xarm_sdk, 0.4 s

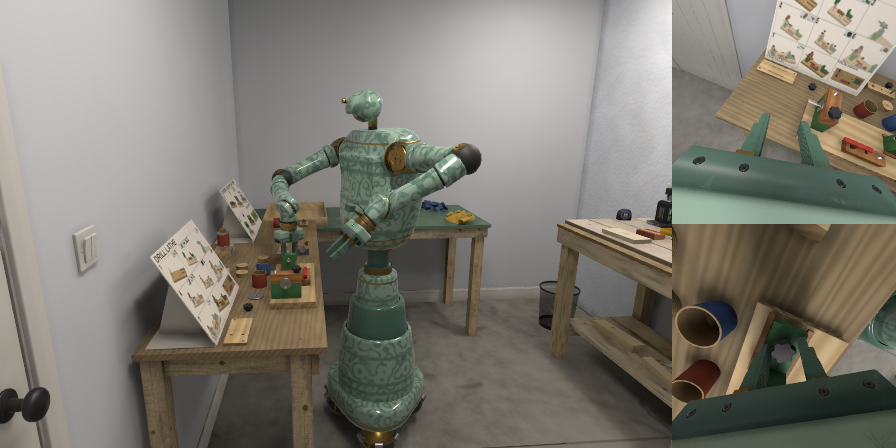R 408 -25 59, 0 0 -100, -97 -23 0, 38. L 437 403 203, 75 -17 -64, -21 -98 1, 40. Base. Camera 1025 1532 619, -46 -86 -24, -88 47 -1
right.set_servo_cartesian([407.5, -24.8, 59.0, 179.9, 0.1, -76.6])
right.set_gripper_position(291)
left.set_servo_cartesian([436.9, 403.3, 203.1, 179.4, -50.3, -11.7])
left.set_gripper_position(308)
base.move(0.0, 0.0, 0.0)

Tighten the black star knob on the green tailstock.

right.set_servo_cartesian([407.7, -25.2, 59.2, 180.1, -0.2, -26.6])
left.set_servo_cartesian([437.0, 403.1, 203.1, 179.4, -50.2, -11.7])
